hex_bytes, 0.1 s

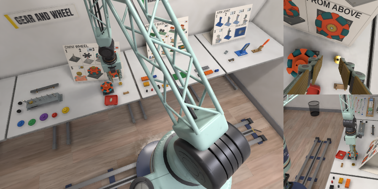R -205 823 621, -3 99 12, 96 0 28, 48. Camera 918, 0 87 50, 100 0 0

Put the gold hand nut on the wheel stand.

81487F82D80275E804BAB
